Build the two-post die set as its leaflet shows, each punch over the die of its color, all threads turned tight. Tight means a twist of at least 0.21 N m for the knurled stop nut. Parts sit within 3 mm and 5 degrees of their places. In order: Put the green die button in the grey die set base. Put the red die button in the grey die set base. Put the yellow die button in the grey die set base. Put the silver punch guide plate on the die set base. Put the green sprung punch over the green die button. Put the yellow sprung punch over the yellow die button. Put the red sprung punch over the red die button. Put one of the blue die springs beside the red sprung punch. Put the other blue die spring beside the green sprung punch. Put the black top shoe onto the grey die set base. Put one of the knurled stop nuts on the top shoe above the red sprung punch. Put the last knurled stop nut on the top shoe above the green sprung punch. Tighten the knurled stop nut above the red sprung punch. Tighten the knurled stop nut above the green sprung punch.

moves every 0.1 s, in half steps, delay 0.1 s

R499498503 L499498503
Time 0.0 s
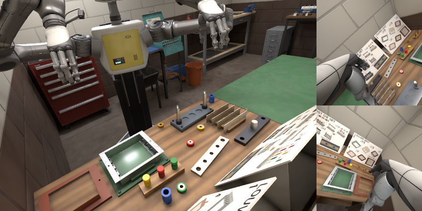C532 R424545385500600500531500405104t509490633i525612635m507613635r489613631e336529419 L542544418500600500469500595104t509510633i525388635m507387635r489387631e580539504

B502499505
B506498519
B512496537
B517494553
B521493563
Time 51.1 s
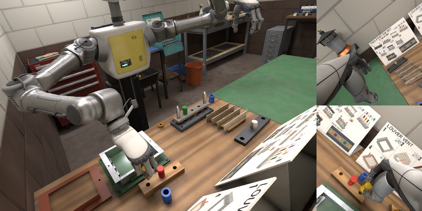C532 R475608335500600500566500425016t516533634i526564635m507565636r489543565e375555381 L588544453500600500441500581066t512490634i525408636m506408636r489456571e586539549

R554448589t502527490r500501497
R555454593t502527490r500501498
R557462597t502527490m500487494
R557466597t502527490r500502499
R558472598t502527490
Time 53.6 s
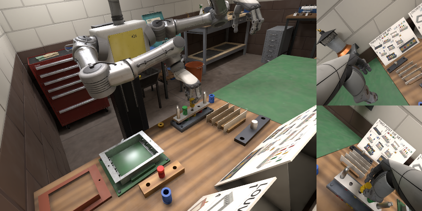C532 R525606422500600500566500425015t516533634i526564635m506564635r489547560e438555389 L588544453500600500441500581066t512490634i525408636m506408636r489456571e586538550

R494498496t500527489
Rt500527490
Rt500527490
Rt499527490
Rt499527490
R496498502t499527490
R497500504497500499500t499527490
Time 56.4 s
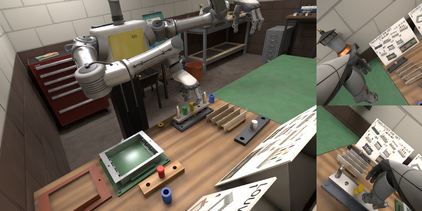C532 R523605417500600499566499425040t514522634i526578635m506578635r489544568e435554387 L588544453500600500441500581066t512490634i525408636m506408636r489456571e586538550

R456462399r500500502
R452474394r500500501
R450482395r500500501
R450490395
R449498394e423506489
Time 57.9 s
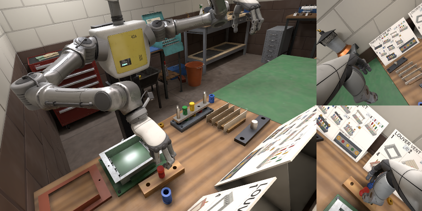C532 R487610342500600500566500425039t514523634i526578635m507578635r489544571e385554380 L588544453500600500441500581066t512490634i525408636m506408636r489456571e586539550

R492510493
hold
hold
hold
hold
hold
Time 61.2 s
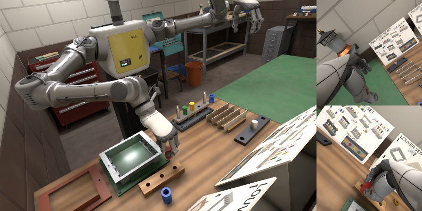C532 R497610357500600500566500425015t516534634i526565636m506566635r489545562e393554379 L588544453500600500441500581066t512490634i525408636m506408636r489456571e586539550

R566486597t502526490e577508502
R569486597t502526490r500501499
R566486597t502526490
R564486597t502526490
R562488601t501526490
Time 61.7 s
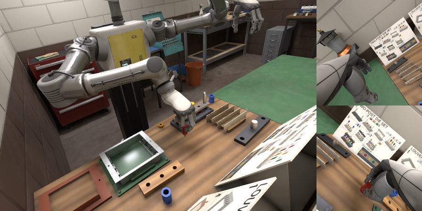C532 R512607380500600500566500425015t516534634i526565636m506566635r489546560e409555380 L588544453500600500441500581066t512490634i525408636m506408636r489456571e586539550

R560490602t501526490
R557490601t501526490e589506527
R554492603t501526490
R547494606t501526490
R538496606t501526490
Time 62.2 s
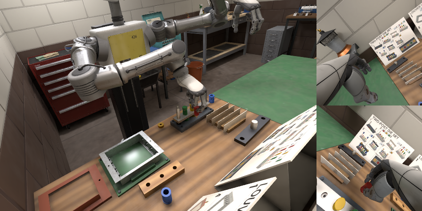C532 R528605406499600500566500425015t516534634i526565636m506566635r489546560e432555386 L588544453500600500441500581066t512490634i525408636m506408636r489456571e586539549

R526500601t501526490
R513504579t501526490
R502508553t501526490e530516521
R496506524t501526490
Rt501526490
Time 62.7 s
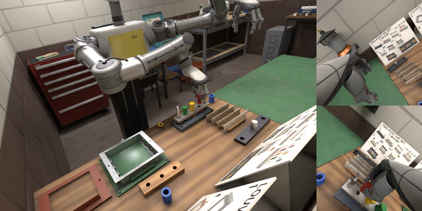C532 R535606428500600500566500425015t516534634i526565636m506566635r489546560e447555394 L588544453500600500441500581066t512490634i525408636m506408636r489456571e586539549

Rt500526490
Rt500526490
Rt500526490
Rt500526490
R495496498t500526490
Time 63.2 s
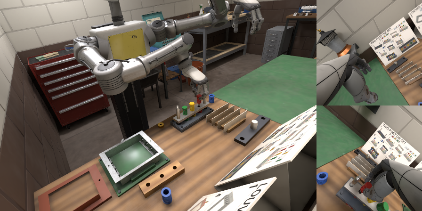C532 R535606429500600500567500425015t516534634i526565636m506566635r489546560e448556395 L588544453500600500441500581066t512490634i525408636m506408636r489456571e586539549

Rt500526490m500488495
Rt500526490
Rt500526490i497485494
Rt500526490
Rt500526490
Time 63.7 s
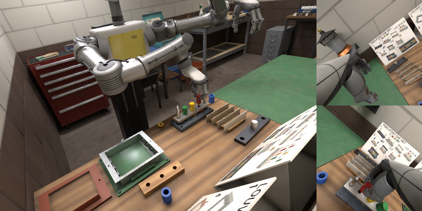C532 R534606429500600500567500425015t516534634i526565636m507566635r489546560e447556394 L588544453500600500441500581066t512490634i525408636m506408636r489456571e586539549

R496500502501500497500t500526490
R496502502503500496500t499526490
R495508503t499526490
R496516502502500499500t499526490
R496522502t499526490
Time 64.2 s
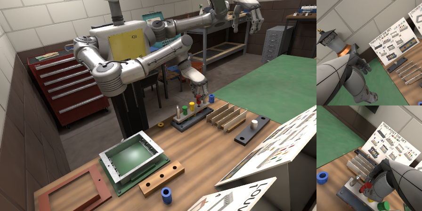C532 R534607429501600501567500425015t516534634i525565635m507566635r489546560e447557394 L588544453500600500441500581066t512490634i525408636m506408636r489456571e586539549

R498522501t499526490
R497516499t499526490
Rt499526490
Rt499526490
R496498502t499526490
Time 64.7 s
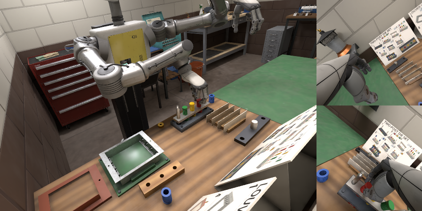C532 R534612429501600501566500425015t516534634i525564635m507566635r489546560e446560394 L588544453500600500441500581066t512490634i525408636m506408636r489456571e586539549

Rt499526490
Rt499526490
Rt499520493i498489496m500491496
Rt499507498i499496499m500497499
R497500499t500499500i500501500m500501500
hold
Ri500501500m500501500
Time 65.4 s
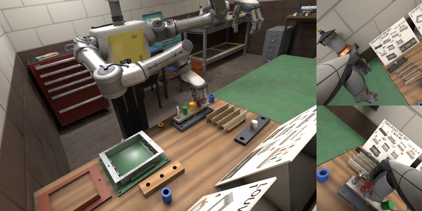C532 R534612429501600501567500425017t516532634i526565636m507566635r489546560e446560394 L588544453500600500441500581066t512490634i525408636m506408636r489456571e586539549

R496498502t500500499i500501500m500501500
R498492501t500498500i500503500m500503500
R498476501t499494500i500509500m500507500r500499503
R504460504t498490500i500512499m500510500r500499506
R524452517t498489500i500512500m500511500r500499506
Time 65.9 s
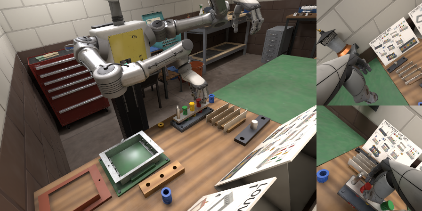C532 R534610429501600502567500425024t515529634i526569636m507570635r489546561e447558394 L588544453500600500441500581066t512490634i525408636m506408636r489456571e586539549

R547456532t499494500r500499506e552480532
R564470555498500501500r500499505e573488553
R566488574r500499504e579496563
R561510586e581486572
R552528586e571486570
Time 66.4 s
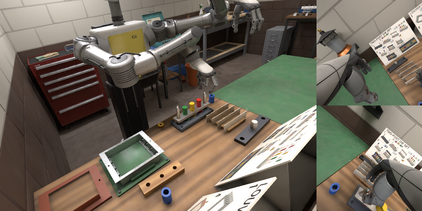C532 R547602439500600501566501425045t514520634i526581636m507581635r489544570e460554404 L588544453500600500441500581066t512490634i525408636m506408636r489456571e586539549

R540552572499500498500r500500501
R529568553
R514564529
R504546512499500498500
R497524504
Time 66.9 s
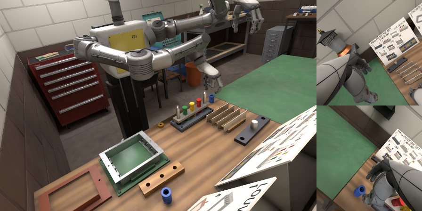C532 R557615455500600500566500425045t514520634i526581636m507581635r489544571e473556418 L588544453500600500441500581066t512490634i525408636m506408636r489456571e586539549

hold
hold
hold
R497510499t500501500i500497500m500498500
R496524497t501505500i500494500m500495500
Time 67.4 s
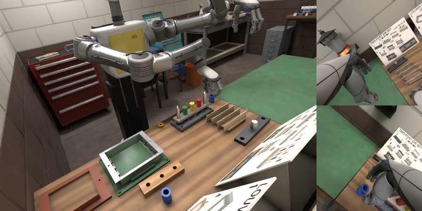C532 R557618456500600500566500425045t514520634i526581636m507581635r489544572e473558419 L588544453500600500441500581066t512490634i525408636m506408636r489456571e586539549

R496530500
R496526500i500494500m500495500
R496514502t501503500i500494500m500495500
Rt500503500i500494500m500495500
Rt501503500i500494500m500495500
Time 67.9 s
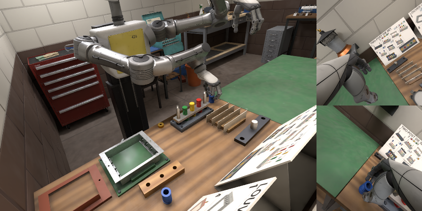C532 R557625456500600500566500425033t514525634i526573636m507575635r489544572e473561419 L588544453500600500441500581066t512490634i525408636m506408636r489456571e586539549

Rt501504500i500494500m500495500
Ri500494499m500495500
Rt500499500i500499499m500495500
Rt500504499i499496499m500499499
Rt501513497i499493498m500496498r500500498
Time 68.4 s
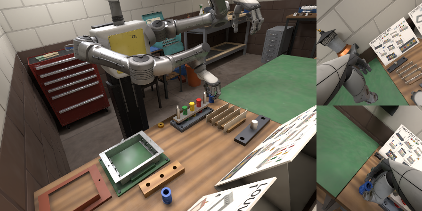C532 R557625456500600500566500425025t515527634i526567636m507568636r489544572e473561419 L588544453500600500441500581066t512490634i525408636m506408636r489456571e586539549

R496488500t502521494i498490497m500494496r500500497
R496474500t501516496i499492498m500494498r500500497
R497452499t501516496i498491497r500500497e500482496
R496432497t501515496i498490497r500500497e502470495
R488412486t501517496i498489497m499493497r500500497e494458483
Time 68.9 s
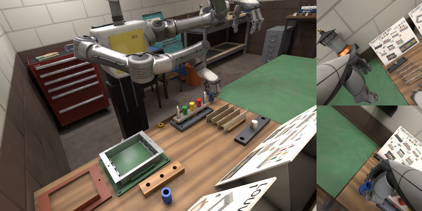C532 R557620456500600500566500425022t515529634i526567636m507568635r489544568e473559418 L588544453500600500441500581066t512490634i525408636m506408636r489456571e586539549

R479400470t502520494i498488496m499492496r500500497e483448470
R466402454t502521494m499491496r500501497e467450456
R455412442t502521494r500501497
R448434432t502521494m500492497r500501497
R447456430t502521494
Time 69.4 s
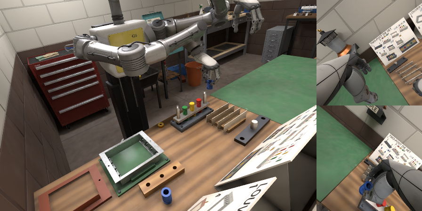C532 R551597447501600500566499425021t515529634i526566636m506567634r489545563e466546409 L588543453500600500441500581066t512490634i525408636m506408636r489456571e586538550

R459480445t502521494r500501498
R473500464t501521494i497488496
R487508487t501521494r499501499
Rt501521494
Rt501521494
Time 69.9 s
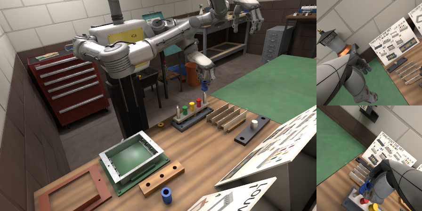C532 R543593435501600500566500425021t515529634i526566636m506567635r489546561e456543400 L588544453500600500441500581066t512490634i525408636m506408636r489456571e586538550

Rt501521494r500501500
Rt501521494
R496500497503500496500t501521494
R496502497503500492500t501521494
R496510500t501521494
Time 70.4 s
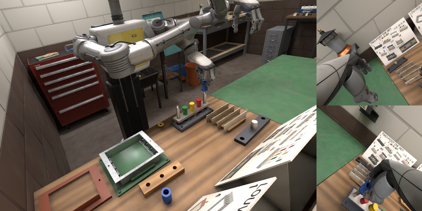C532 R543593435501600500566500425021t515529634i526566636m506567635r489547560e456544400 L588544453500600500441500581066t512490634i525408636m506408636r489456571e586538550

R496518502501500497500t501521494
R498524501t501521494m500493497
R498526501t501521494
R496530502t501521494
R496536502t501521494
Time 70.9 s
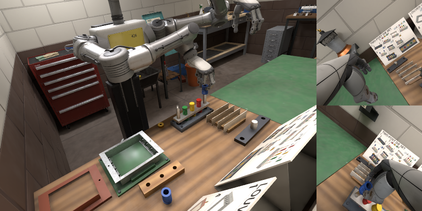C532 R543598435504600502566499425021t515529634i526566636m506567635r489547560e455547399 L588544453500600500441500581066t512490634i525408636m506408636r489456571e586538550

R496544500t501521494
R496548500t500521494
R496542500t500521494
R498528501t500521494e499526503
R496514502t500521494
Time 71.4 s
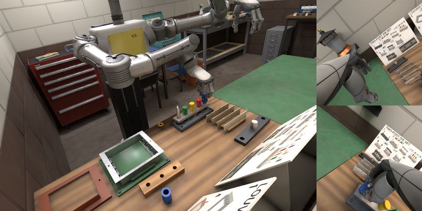C532 R543609435504600502566499425021t515529634i526566636m506567635r489547560e454553399 L588544453500600500441500581066t512490634i525408636m506408636r489456571e586538550

Rt500521494
Rt500521494
R497498499t500521494
Rt500516496i499491497m500495498
R497500499t500505499i500497499m500498499
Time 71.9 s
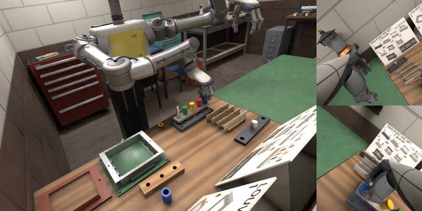C532 R543612435504600502566499425021t515529634i526566636m506567635r489547560e454555399 L588544453500600500441500581066t512490634i525408636m506408636r489456571e586538550

Rt500499500i500501500m500501500
hold
Rt500499500i499501500m500501500
R496498502m500501500
R496494502t500498500i500503500m500503500
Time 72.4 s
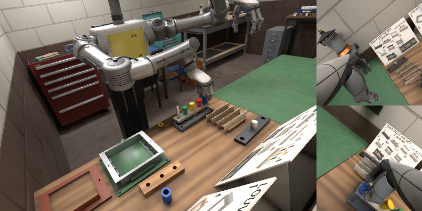C532 R543612435504600502566499425026t515527634i526568636m506569635r489547560e454555399 L588544453500600500441500581066t512490634i525408636m506408636r489456571e586538550

R496484500t499494499i500509499m500508500r500499503
R493472495t499491500i500513499m500511500r500497507
R481468480t499493500m500510500
R466468463t500497500r500498507
R452472439500502500500t500501500i500501500
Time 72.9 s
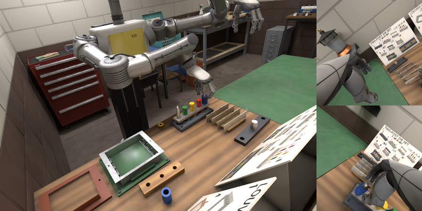C532 R540607432504600501566499425046t513519634i526581635m507580635r489544567e453553398 L588544453500600500441500581066t512490634i525408636m506408636r489456571e586538550

R444476419r501500503e426490454
R439482405501502502500e418496456
R442488402499504503500r500500501e418498461
R446492402
R446500402
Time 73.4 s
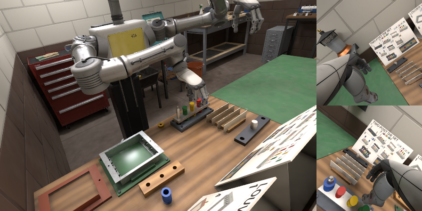C532 R527602410503600501565499424045t514520634i526581635m507582635r489544571e434549387 L588544453500600500441500581066t512490634i525408636m506408636r489456571e586538550

R449502398501502502500
R448506396501504502500
R451508397
R451510397498504501500
R453512398498504501500
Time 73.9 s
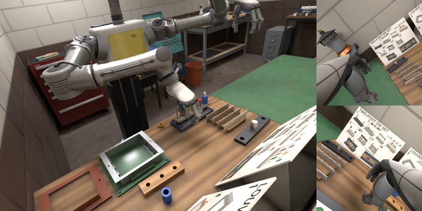C532 R515604383502600501563500422045t514520634i526581635m507582635r489544571e414549381 L588544453500600500441500581066t512490634i525408636m506408636r489456571e586538550

R453514398
R453518398500504500500
R453518398
R455520397498504501500
R455520397
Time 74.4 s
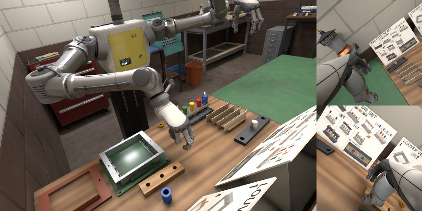C532 R503608356501600501561500421045t514520634i526581635m507582635r489544571e401550379 L588544453500600500441500581066t512490634i525408636m506408636r489456571e586538550

R454522400
R454524400497502499500
R457526405
R459526413500504500500
R468524436
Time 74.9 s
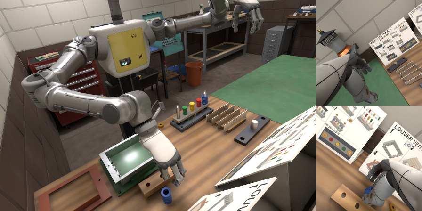C532 R493615330500600501560500420045t514520634i526581635m507582635r489544571e395553379 L588544453500600500441500581066t512490634i525408636m506408636r489456571e586538550

R479520462
R488512486
hold
hold
hold
